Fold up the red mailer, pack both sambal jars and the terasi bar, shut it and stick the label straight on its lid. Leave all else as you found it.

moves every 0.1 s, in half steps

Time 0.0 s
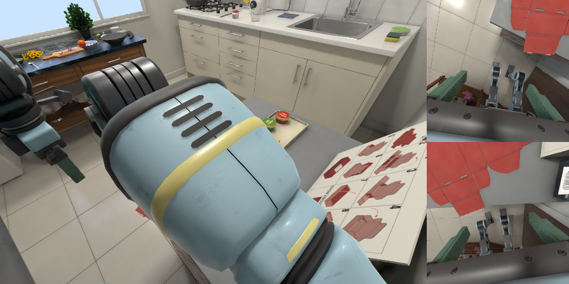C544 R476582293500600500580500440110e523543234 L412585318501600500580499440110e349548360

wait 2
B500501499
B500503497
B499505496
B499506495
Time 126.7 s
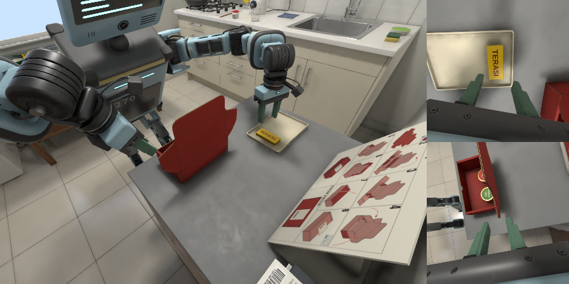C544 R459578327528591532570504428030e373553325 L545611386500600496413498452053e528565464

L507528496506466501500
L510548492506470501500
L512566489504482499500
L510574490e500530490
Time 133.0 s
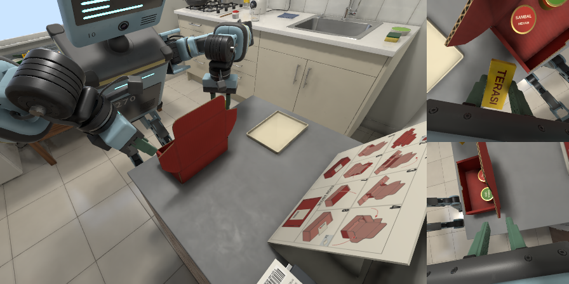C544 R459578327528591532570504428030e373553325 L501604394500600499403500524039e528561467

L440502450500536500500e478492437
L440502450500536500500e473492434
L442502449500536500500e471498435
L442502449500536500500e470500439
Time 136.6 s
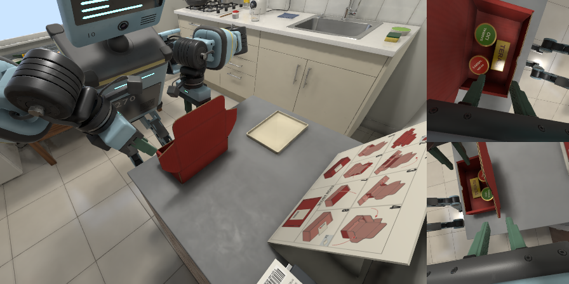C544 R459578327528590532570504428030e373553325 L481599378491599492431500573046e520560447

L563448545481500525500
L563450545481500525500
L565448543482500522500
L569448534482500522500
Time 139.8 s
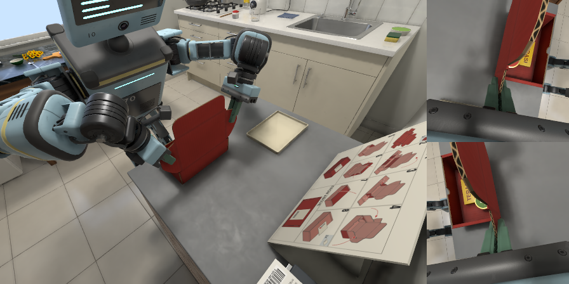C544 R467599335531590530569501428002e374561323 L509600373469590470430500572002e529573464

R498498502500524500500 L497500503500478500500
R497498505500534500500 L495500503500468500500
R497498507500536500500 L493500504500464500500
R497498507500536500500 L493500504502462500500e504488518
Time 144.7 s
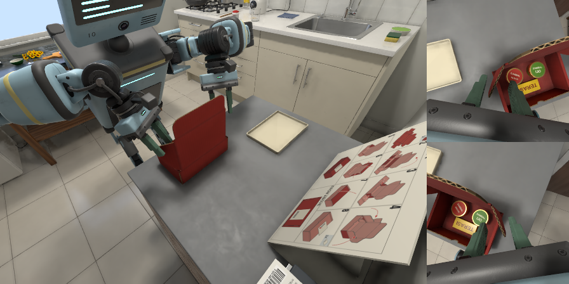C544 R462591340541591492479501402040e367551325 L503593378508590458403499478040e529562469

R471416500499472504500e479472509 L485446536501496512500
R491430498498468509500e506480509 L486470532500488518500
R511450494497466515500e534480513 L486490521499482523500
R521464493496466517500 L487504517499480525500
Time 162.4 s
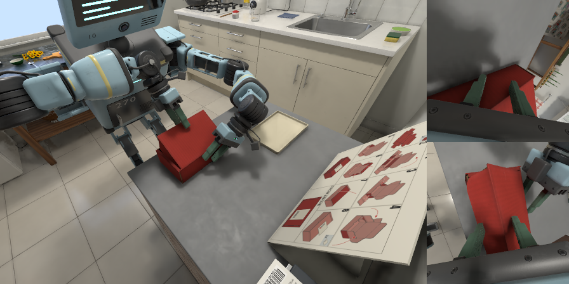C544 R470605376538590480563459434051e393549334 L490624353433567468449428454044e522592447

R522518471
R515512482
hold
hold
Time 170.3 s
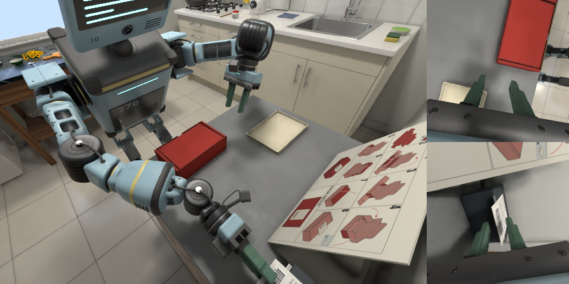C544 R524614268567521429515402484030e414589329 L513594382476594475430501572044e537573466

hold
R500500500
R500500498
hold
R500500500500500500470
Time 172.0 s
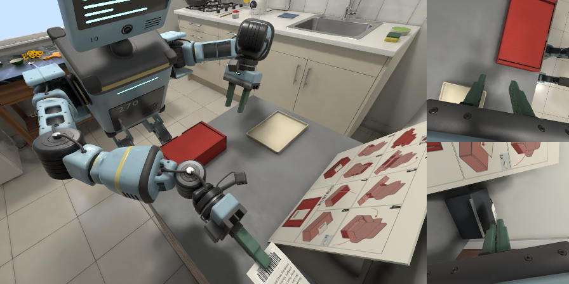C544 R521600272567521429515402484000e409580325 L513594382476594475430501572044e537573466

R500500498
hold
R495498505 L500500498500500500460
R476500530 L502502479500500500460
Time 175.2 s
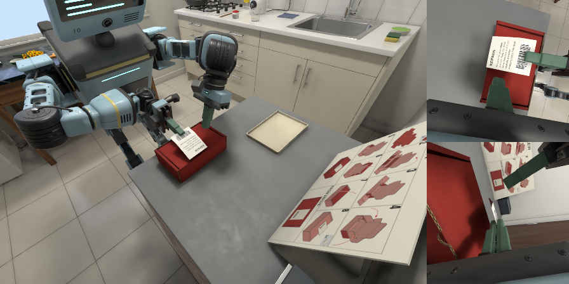C544 R468604367568521430514402485000e380579350 L487599368475594475431501573000e492570453

B469500500
B483500500
hold
hold
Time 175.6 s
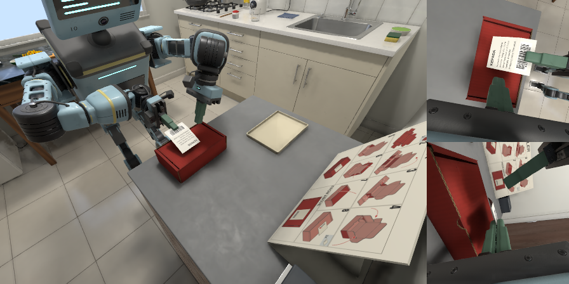C544 R464605372568521430515402485000e374579357 L483600372475594475431501573000e486570459

hold
hold
hold
hold
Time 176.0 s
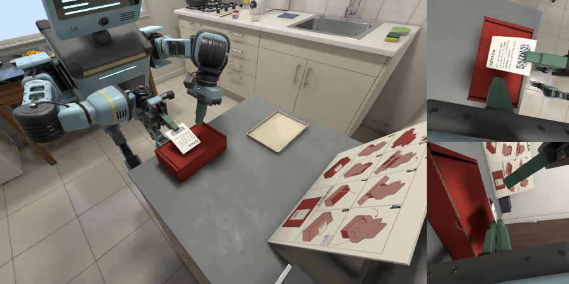C544 R465605372568521430515402485000e375579356 L483600372475594475431501573000e487570459

hold
R507528494 L471522472
R512550491 L443544447
R508548490 L436558442
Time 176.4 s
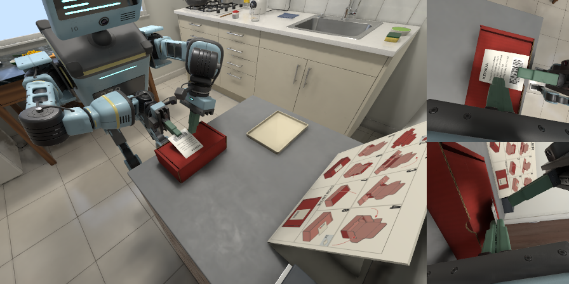C544 R466611371568521430515402484000e375582357 L475606365475594476431501573000e482572454

R503528495 L451556453
R500512502 L472548473
R500502502500498500500 L490540492
L500534500
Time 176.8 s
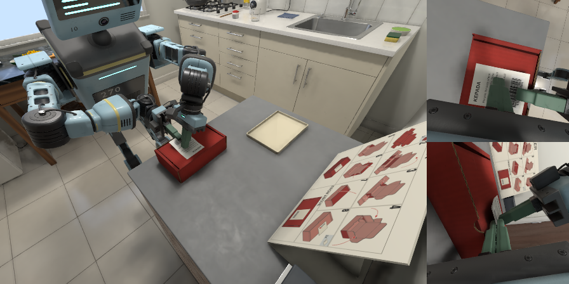C544 R466614371568522430515402484000e375584357 L470615360475594475431501573000e478577449

L502528502
L502528502
hold
hold
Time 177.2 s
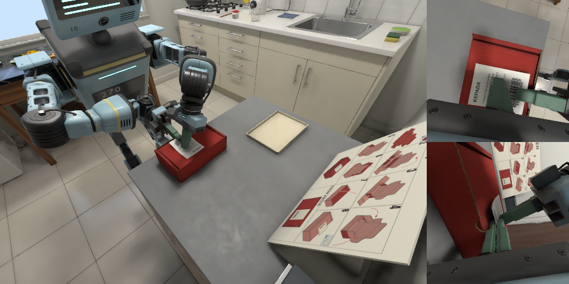C544 R466615371568523430516403484000e375585357 L470616360475593474431501573000e478578450

R500488500498500498513
R498482502
R480490521e502490502
R467492534e502492502 L500518500
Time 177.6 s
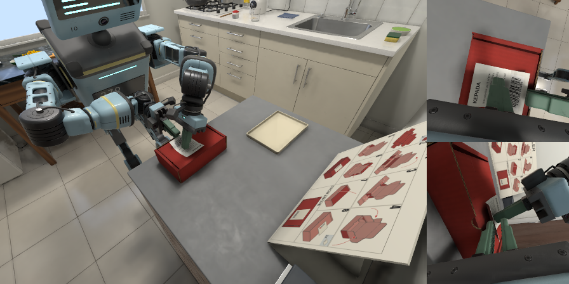C544 R463611374568521430515402485013e375583357 L470616360475593474431501573000e479578450

R467484536e502490502 L497504503
R473476528e502490502 L493488508
R485484516e502492502 L493486508502500500500
R495494505
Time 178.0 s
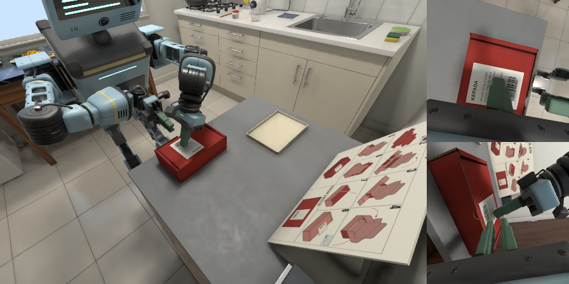C544 R459608379568522430515402485013e375581357 L469614361475594476431501573000e479578451

L500496500
hold
hold
hold
L500500500500500500536
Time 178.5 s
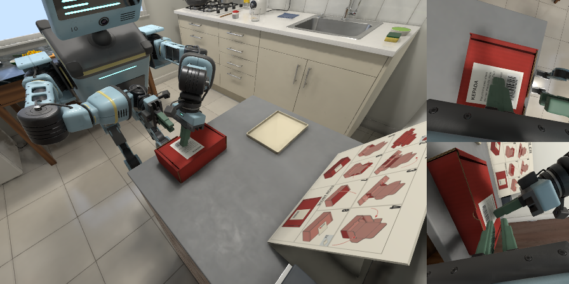C544 R459608378568521430515402485013e375581357 L469614361475594476431501573000e479577451

hold
hold
hold
hold
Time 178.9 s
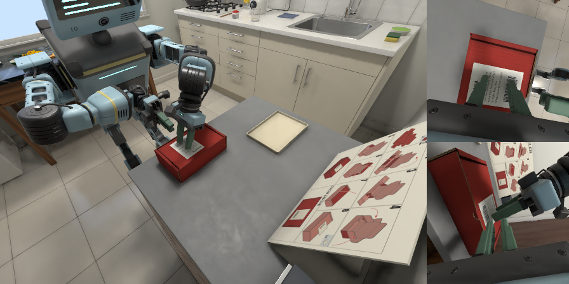C544 R459608378568521430515402485013e375581357 L469614361475594476431501573036e479577450

hold
L500510500
L500528500e505508503
L502532500
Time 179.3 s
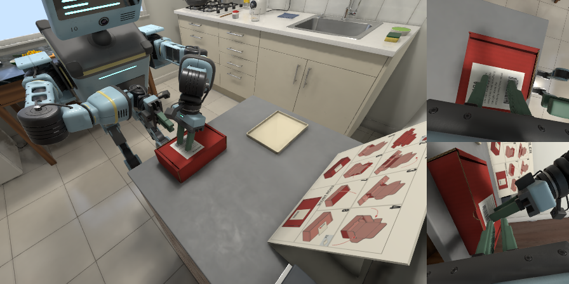C544 R459608378568521430515402485013e375581357 L469616361475594475431501573036e480578451

R500500500
L502512500
L502496500
L500486500
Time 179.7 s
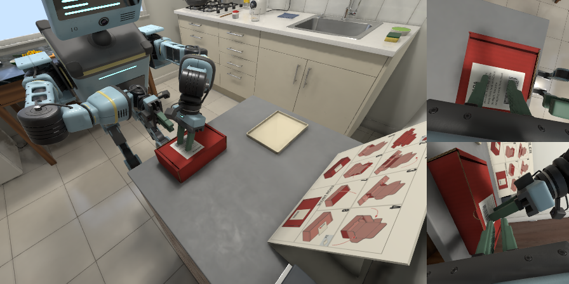C544 R459608378568522430515402485013e375581357 L469616361476594475431501573036e480577451

L500486500
hold
hold
hold
L500500500500500500538
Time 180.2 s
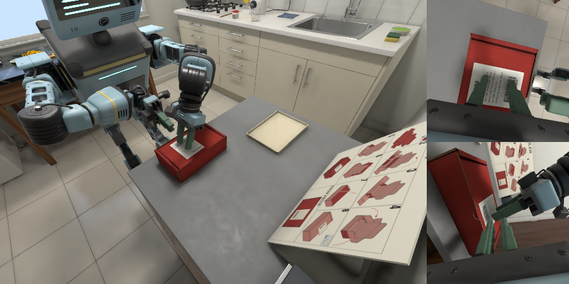C544 R459608378568521430515402485013e375581357 L469614361475594476431501573036e479576451

hold
hold
hold
hold
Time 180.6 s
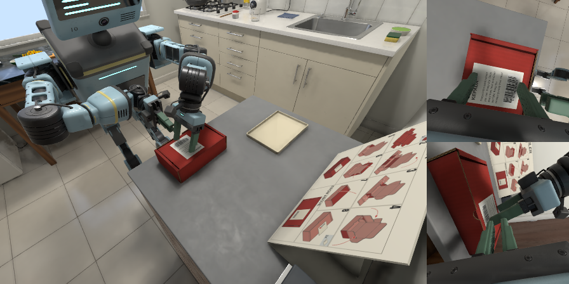C544 R459608378568521430515402485013e375581357 L469614361475594476431501573074e479576451

hold
L500510500
L500528500
L500532500
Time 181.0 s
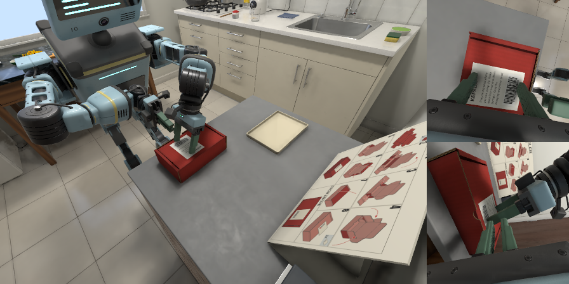C544 R459608379568521430515402485013e375581357 L469616361476594475431501573074e480578451

hold
L500514500
L500496502
L500486502
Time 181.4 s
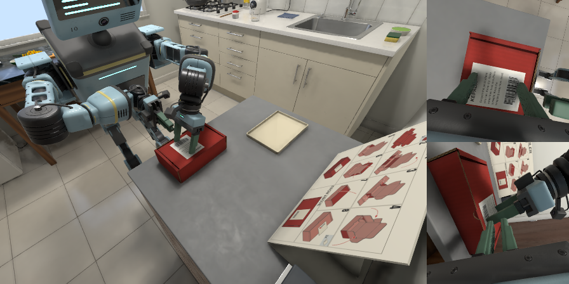C544 R459608378568522430515402485013e375581357 L469616361476594475431502573074e480578451

hold
hold
hold
hold
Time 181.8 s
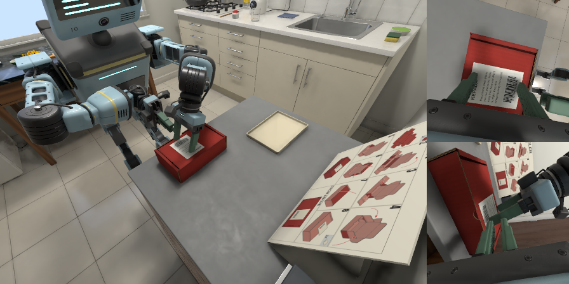C544 R459608378568521430515402485013e375581357 L469614361475594476431501573074e479577451

R482488473507500505500 L509462521
R464474449513500512500 L520426545e533466538
R454466439516500515500 L532428571e553468564
R456468438516500515500 L540450588e562486576
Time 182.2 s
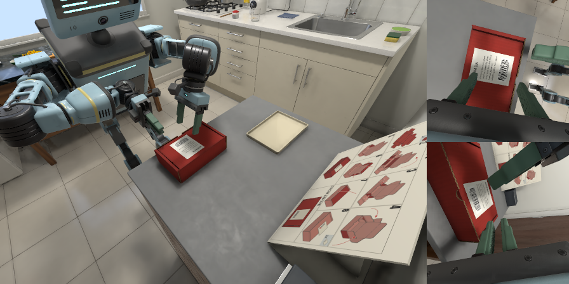C544 R451602368566533433523406476013e364576351 L474602373476594475431501572074e486572458

R458470438515500513500 L545462594e560494585
R458470438516500515500 L543464595e552494587
R456466438516500515500 L542458597e545490582
R459470444513500513500e430478489 L538464590e533494577
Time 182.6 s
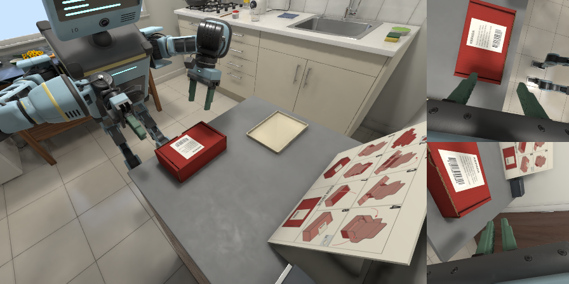C544 R441596355562548437533412466013e346571346 L484594393476594475431501572074e498570477

R474482465508500508500e458484495 L525480556
Re485492497 L508492519
hold
hold
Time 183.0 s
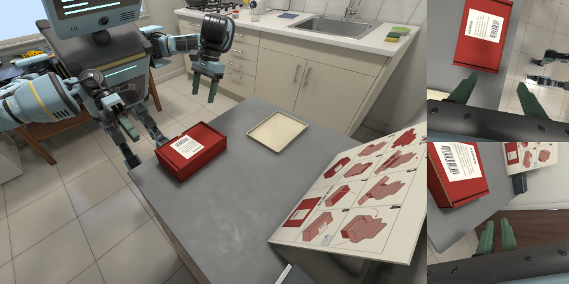C544 R439594352560551439535414464013e341569345 L486592398475594476431501572074e500570483

L500498500
hold
hold
hold
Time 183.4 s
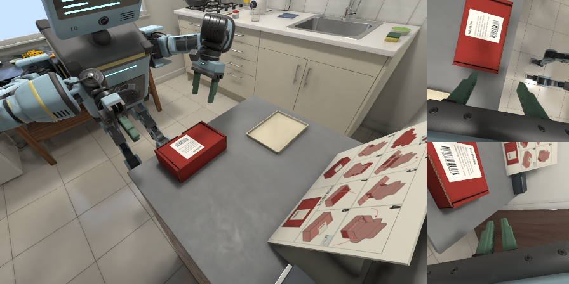C544 R439594352560551438535414464013e341569345 L486592398475594476431501572074e500570483

hold
hold
hold
hold
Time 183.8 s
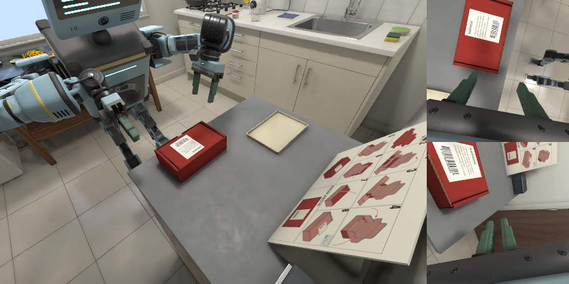C544 R439594352560551438535414464013e341569345 L486592398475594476431501573074e500570483

done
